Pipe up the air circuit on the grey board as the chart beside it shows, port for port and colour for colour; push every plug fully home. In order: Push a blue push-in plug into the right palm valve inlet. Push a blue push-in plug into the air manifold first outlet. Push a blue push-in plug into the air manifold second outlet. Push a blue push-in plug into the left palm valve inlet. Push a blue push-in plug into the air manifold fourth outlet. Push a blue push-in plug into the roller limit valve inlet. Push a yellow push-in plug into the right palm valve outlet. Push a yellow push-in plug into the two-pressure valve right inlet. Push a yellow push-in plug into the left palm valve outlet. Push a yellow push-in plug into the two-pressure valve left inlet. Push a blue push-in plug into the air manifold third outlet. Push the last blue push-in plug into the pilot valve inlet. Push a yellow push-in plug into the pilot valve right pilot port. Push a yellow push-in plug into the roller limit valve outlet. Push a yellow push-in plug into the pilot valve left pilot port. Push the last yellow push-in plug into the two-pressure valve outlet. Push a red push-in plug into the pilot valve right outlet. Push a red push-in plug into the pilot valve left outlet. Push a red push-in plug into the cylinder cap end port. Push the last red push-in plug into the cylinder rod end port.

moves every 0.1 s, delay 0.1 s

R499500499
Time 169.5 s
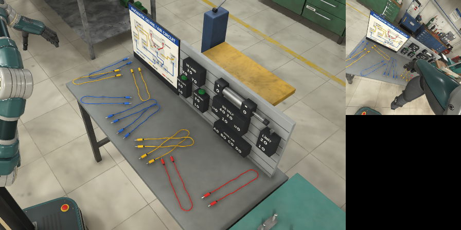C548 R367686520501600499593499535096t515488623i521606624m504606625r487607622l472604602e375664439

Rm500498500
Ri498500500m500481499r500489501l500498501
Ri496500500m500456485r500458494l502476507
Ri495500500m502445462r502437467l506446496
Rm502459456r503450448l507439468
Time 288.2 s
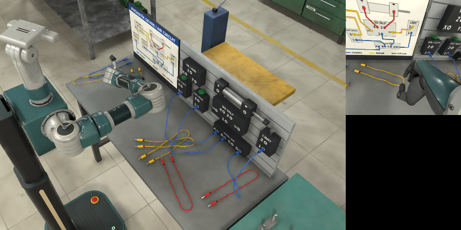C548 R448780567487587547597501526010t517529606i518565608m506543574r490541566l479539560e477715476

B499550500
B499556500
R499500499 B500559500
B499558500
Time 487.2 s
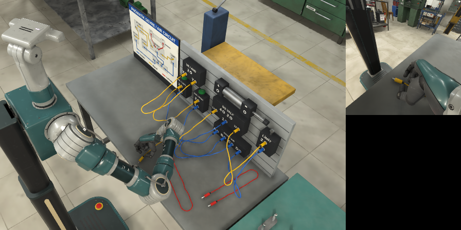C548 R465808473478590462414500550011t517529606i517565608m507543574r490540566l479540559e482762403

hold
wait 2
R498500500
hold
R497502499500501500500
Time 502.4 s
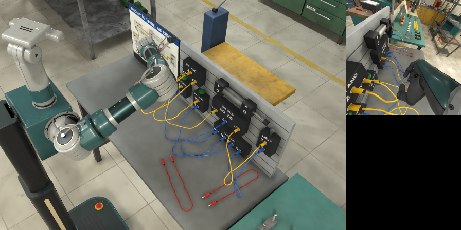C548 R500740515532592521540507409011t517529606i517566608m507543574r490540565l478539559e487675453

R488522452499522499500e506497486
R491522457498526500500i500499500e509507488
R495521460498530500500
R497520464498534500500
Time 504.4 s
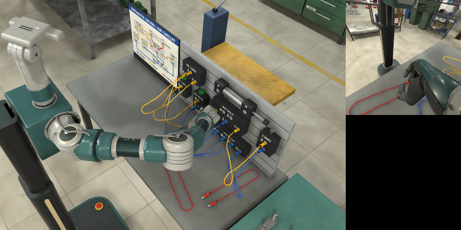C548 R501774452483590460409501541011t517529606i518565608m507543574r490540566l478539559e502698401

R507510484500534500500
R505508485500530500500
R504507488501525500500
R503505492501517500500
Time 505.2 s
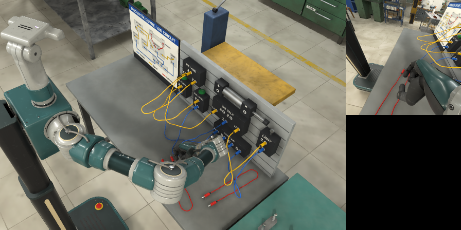C548 R505780444462590478449500586011t517529606i518565608m507543574r490540566l478539559e495704377

hold
R498500500 B500498500
B500491500
B499481500
B499471500
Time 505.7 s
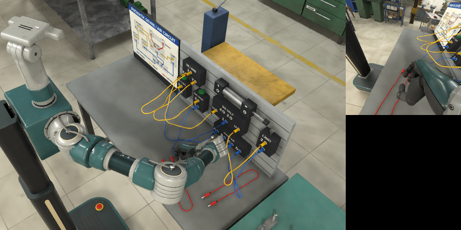C548 R506780443463590478449500586011t517529606i518565608m507543574r490540566l478539559e495704376

B499463499
B499458499
B499455500
B499456500
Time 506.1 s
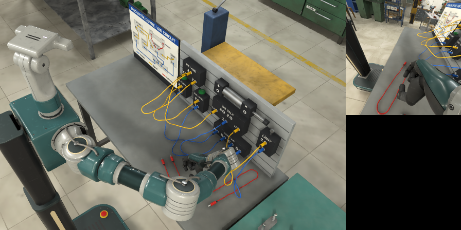C548 R516780429462590478449500586011t517529606i518565608m507543574r490540566l478539559e504704364

B499459500
B499464500
B499470500
B499479500
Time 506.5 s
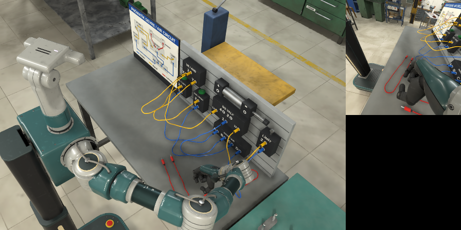C548 R525780416462590478449500586011t517529606i518565608m507543574r490540566l478539559e514704350

B500489500
hold
hold
hold
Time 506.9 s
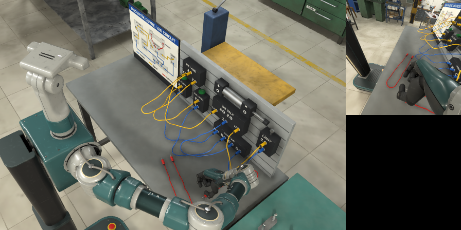C548 R528780413462590478449500586011t517529606i518565608m507543574r490540566l478539559e518704346

hold
hold
hold
hold
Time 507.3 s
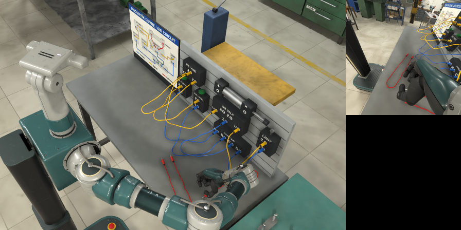C548 R528780413462590478449500586011t517529606i518565608m507543574r490540566l478539559e517704346

hold
R502502504
R507505509
R515509516500499500500
R520514522
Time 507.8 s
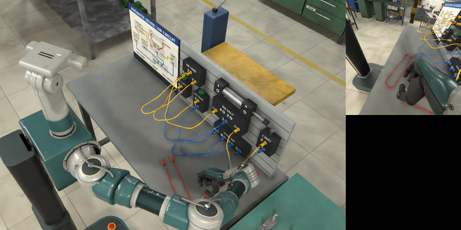C548 R529781414462590478449500586011t517529606i518565608m507543574r490540566l478539559e519704348

R523522525
R521529523500499499500
R515534516500499499500
R507537509
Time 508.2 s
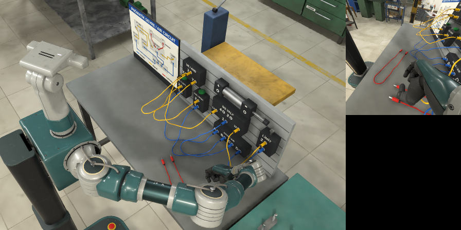C548 R539790424462590477448500585011t517529606i518565608m507543574r490540566l478539559e524710364

R502536503
R499531500
R498522500
R498513500
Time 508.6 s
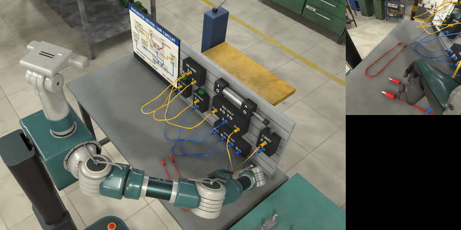C548 R541805426462590477447500585011t517529606i518565608m507543574r490540566l478539559e524720373

R499506500
hold
hold
hold
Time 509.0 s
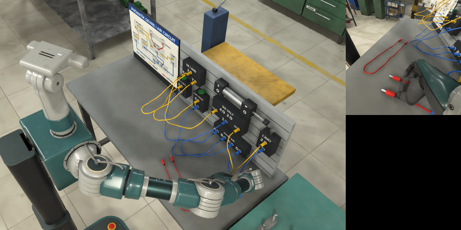C548 R541809426463590477448500585011t517529606i518565608m507543574r490540566l478539559e524722375

hold
R498499500
R497499500
R496500500
R495500500
R494501499
R493501499
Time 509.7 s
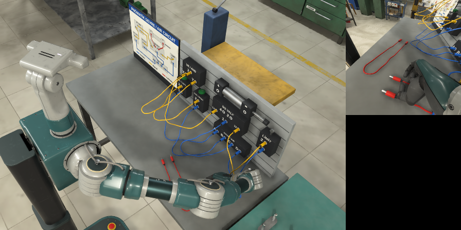C548 R540809427463590477447500585011t517529606i518565608m507543574r490540566l478539559e524722374

R493501500
R493501500
R494501500
R493501500
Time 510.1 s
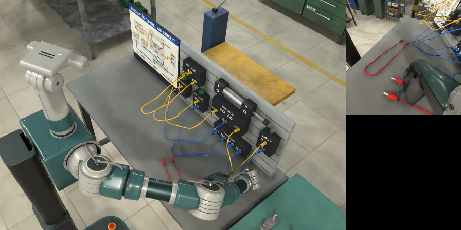C548 R538810426463590477448500585011t517529606i518565608m507543574r490540566l478539559e524722373

R493501500499499500500
R494502500
R495502501500500500500
R496503502
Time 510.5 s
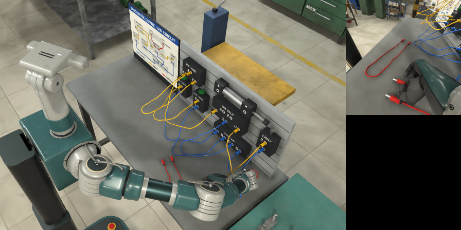C548 R536810426463590476447501585011t517529606i518565608m507543574r490540566l478539559e524722372

R497503502
R497503503
R497503503
R497504503
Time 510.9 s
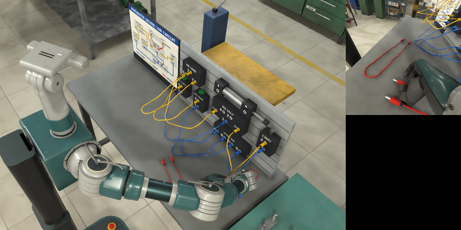C548 R535812427463590476447500585011t517529606i518565608m507543574r490540566l478539559e523723373

R498504501
R498505500
R498505500
R499499500
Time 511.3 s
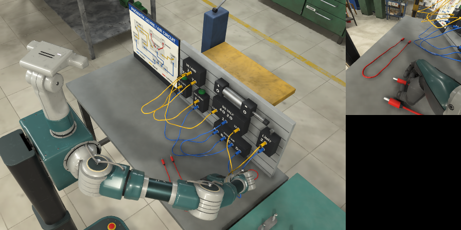C548 R535814428463590477447500585010t517529606i518565607m507543574r490540566l478539559e523724374

Ri500501501
hold
hold
hold
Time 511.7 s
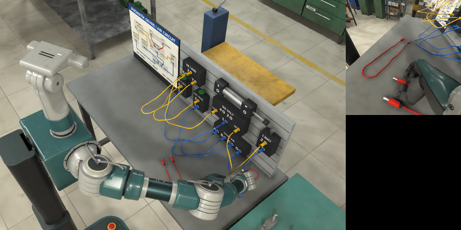C548 R535814428463590477447500585010t517529606i518565608m507543574r490540566l478539559e523724374

hold
R498500500t500503500i500498500
R498502500t500505500i500495500
R498505500
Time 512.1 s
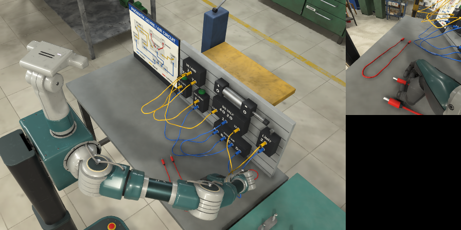C548 R535814428463590477447500585010t517529606i518565608m507543574r490540566l478539559e523724374

R498506499i501496500
R498506499i500496501
R498506498t499501501i500496501
R498506498t499502501i500497501
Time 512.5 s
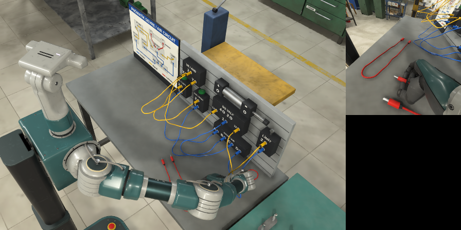C548 R535814428463590477447500585003t519533605i519559607m507543574r490540566l478539559e523724374

Rt499500500i500500501
Rt499503499i500498499m500500498r500501498l500500498
Rt500506498i501495498m500500497r500500497l501500497
R498506498t500506498m500500497r500500497
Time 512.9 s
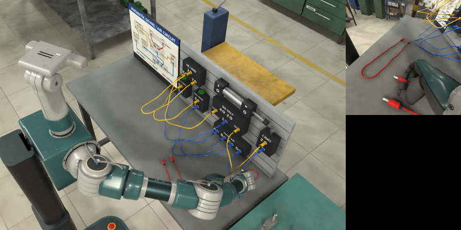C548 R535814428463590477447500585002t519534605i519557606m507544573r490540565l478539559e523724374

Rt500506498i501494499m500500497r500500497l501501497
Rt499506498m500500497r500500497
Rt499508497i501493498m500500497r500500497l500500498
R498504498t500514493i502488494m500500497r500500497l500500498
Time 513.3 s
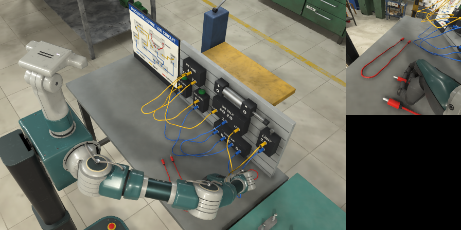C548 R535814428463590477447500585000t519535605i519557606m507544569r490540561l479540555e523725374

R497501498t501518490i503485491m500500497l500500498
R494493500i503484491m500500497r500501498l500501498
R490483503t502518490m500500497r500501498
R485469508500500499500t501516491m500501498l500501498
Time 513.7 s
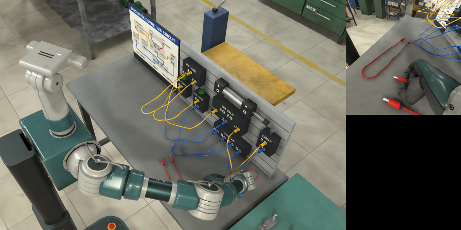C548 R534813428463590477447500585000t518536605i519557607m507544565r490540558l479540553e523724373

R479460512t501512494i503488493m500501498r500501498
R475453516t500507497i502492496m500501498
R472449517501500500500t500507496l500501499
R470447518r499501499
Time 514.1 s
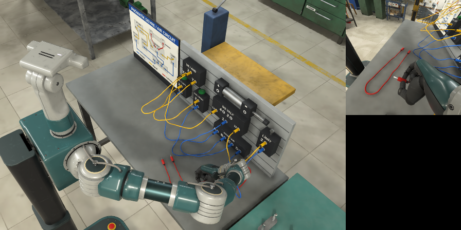C548 R527798432464590476447501585000t518536606i519557607m507545563r490542556l478541551e524713366

R470447517t501509495i501491495r499502499
R471447518500501501500t501511494i501489493m500500501
R474449518501502502500t502513493i502488492r500501500l500500501
R483457521501506503500t502515492i503486491
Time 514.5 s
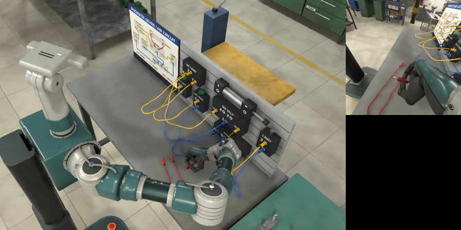C548 R515776440464590477447500585000t518536606i519556607m507545562r490543555l478542550e523703361

R495466522501511505500t502514492i503487492e500487503
R508477523502518506500t501509495i502491495m500500499l501500499
R518486523503525507500t501507496i502492496
R522494519504530507500t501509496i502491495l501500500
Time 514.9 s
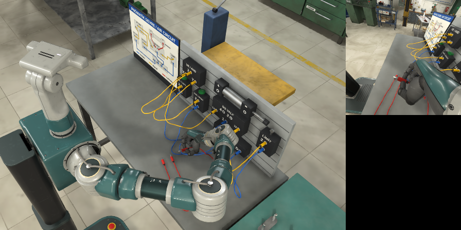C548 R512761449456589485461496592000t518536606i519556607m507545563r490543556l478542551e523697361

R522499515505533507500t501511495i501490494
R519501511506535506500t501513493i501488492m500500501
R515501509506535505500t502515491i503486491
R513500508506535504500t502516490i503485490
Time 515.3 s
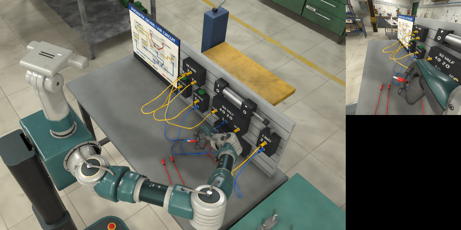C548 R521760457446583514507488599000t518536606i519556607m507545562r490543556l478542551e521700354

R512501509505534502500t502518489i501483488
R510501508504531501500i503483488
R507499508503527500500t503519489i504482488
R506498507502523500500
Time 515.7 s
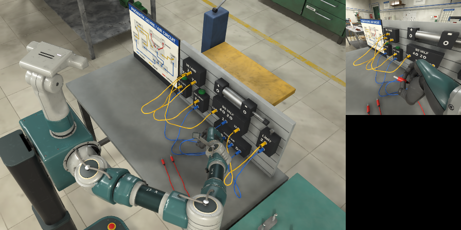C548 R527760462456579543553483583000t518536606i519556607m507545563r490543556l478542551e518696347

R505497505501517499500e501474514
R503500502499512499500e500494504
R501502499498509499500t502514492i503485491m500500499e500501500
R500501500498509500500t501510495i502489494m500501499r500500499l500500499
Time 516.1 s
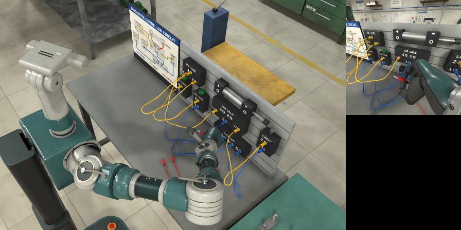C548 R530760465469578555572482567000t518536606i519556608m507545563r490543556l478542551e518685353

R500499503499508500500t501508496i502491495e501498504
R500499504499508500500l500499500
R500500502499508500500l500500501
R500499502499508500500e502501502
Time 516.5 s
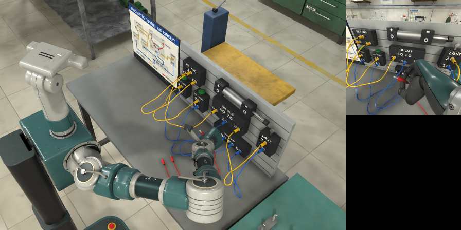C548 R531760465476579557580483558000t518536606i519556608m507546562r490543555l478542550e518684354

R501499503499513500500
R503499506497524501500e506505515
R504499508495533503500e510509526
R504499508494537505500t501510495i501489493m500499501r500500501e512515533
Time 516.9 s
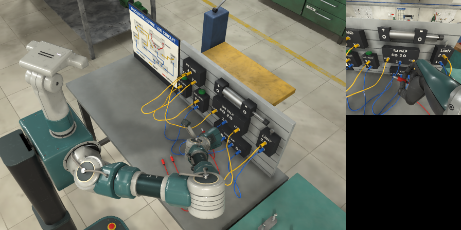C548 R533760467488580559591485539000t518536606i519556608m507546562r490543555l478542551e520684358

R504499509493538506500t502513494i502487492e513521539
R504500509493538507500t502515492i503486491e511525544
R505499509495538508500t502516490i503484489
R506499509496538508500t502518489i504483488
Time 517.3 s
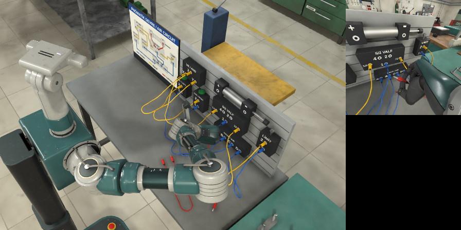C548 R536760470510585551599495488000t518536606i519556608m507545563r490543556l478542551e525692374

R506499510497537508500t503519488i504482486
R507500511499534507500i504482487e497504544
R511501513500529506500i504482487e495504538
R515503515500522504500
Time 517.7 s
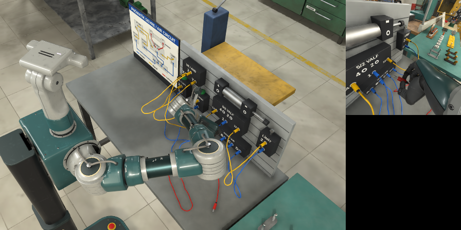C548 R540760473523589538580505440000t518536606i519556608m507545563r490543556l478542551e525695393

R517504516500515502500
R518505516500508500500
R515506514
R511504510t502518489
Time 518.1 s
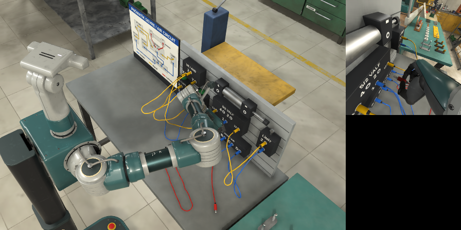C548 R549763480528591532563508423000t519536606i519556608m507545563r490543556l478542551e522698406

R506501506t502516491i503484489
Rt501512494i502488492m500501499r500500499
R499500500t501508496i501491494
hold
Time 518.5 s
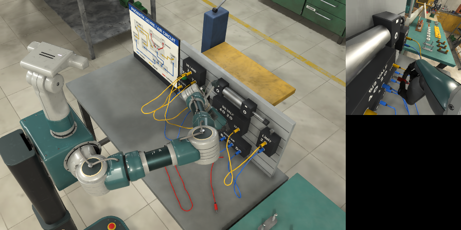C548 R552764482528590532563508423000t518536606i520556608m507545563r490543556l478542551e522699407

hold
hold
hold
hold
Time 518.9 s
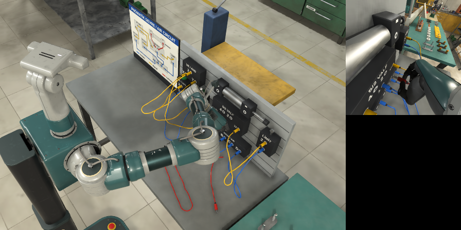C548 R552764482528590532563508423000t518536606i518556608m507546562r490543555l478542551e522699407

R503498504498501503500
R508497508496501506500
R510496510496501506500e495498517
R508497509496501505500
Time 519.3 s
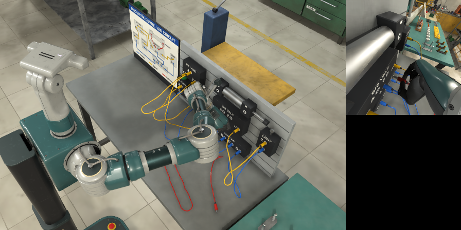C548 R553763483525592529562508422000t518536606i518556608m507546562r490543555l478542551e521699410

R506497507
R503499504
hold
R500499501t501509496i502490494m500499501
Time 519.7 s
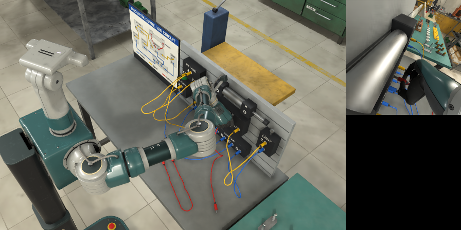C548 R556763486521594526561508421000t518536606i518556608m507546562r490543555l478542551e520699414

Rt502512494i503488492
Rt502514493i503487491
Rt503516491i504484489
R498499499t503518489i504483487
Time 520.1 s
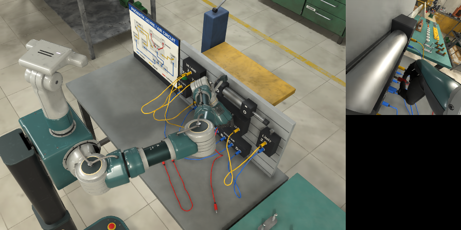C548 R556763486521594526561508421000t518536606i519556608m507545563r490543555l478542551e520699414

R496500497t503519489i504482487
R496501497t503517490i504483488
R497502498t502513493i503487491m500501499
R499501500t502508496i502491494l500500499
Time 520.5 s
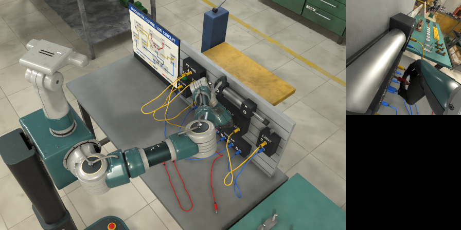C548 R556763486521594526561508421000t518536606i519556608m507545563r490543555l478542551e520699413

R501501501t501508496
R501500502l501500500
R501499502
Rt501510496i501490494m500499501r500500501
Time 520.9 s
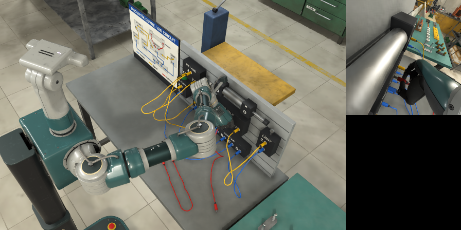C548 R557764486521594526561508421000t519536606i519556608m507546562r490543555l478542550e520699414

Rt502512494i502488492
Rt502511495i502489493
Rt502512494
Rt502513493i501486490
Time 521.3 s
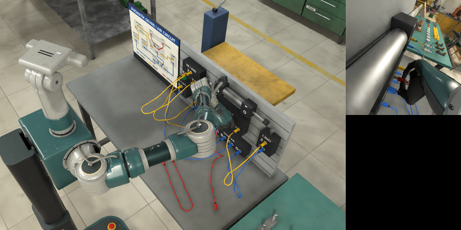C548 R557764486521594526561508421000t518535607i523556608m507545563r490543556l478542551e520699414

Rt504516491i497485489
Rt505512493i497489492m500500499r499500499
Ri500488493
R498500499t504510495i501491494
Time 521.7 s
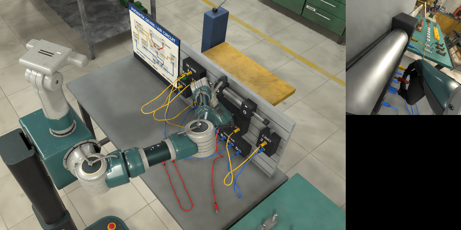C548 R557763486521594526561508421000t518536606i519556607m507545562r490543556l478542551e520699414

R495500497t502509496i501492495
R495501495i502491494m500500501
R498501495i502491495
R500501497
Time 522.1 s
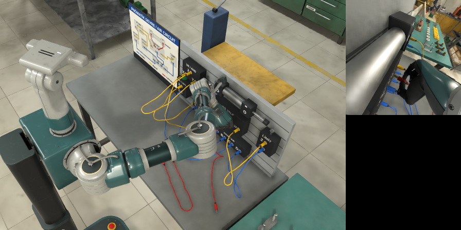C548 R556764485521594526561508421000t519536606i519556608m507545562r489543555l478542551e520699413

R501501500
R501500502
R501499503
hold
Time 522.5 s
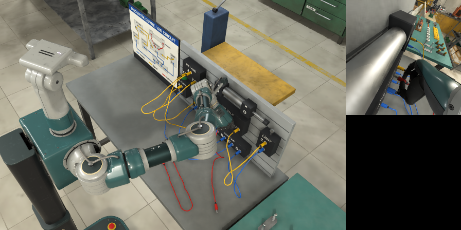C548 R557764485521594526561508421000t519536606i519556608m507545563r489543555l478542551e521700413

hold
hold
hold
R500499501
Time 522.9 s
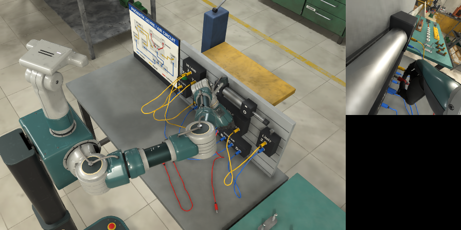C548 R557764485521594526561508421000t519536606i519556608m507545563r489543555l478542551e520700413

hold
Ri502490494
Rt502512494i502488492
Rt503513493i502486490
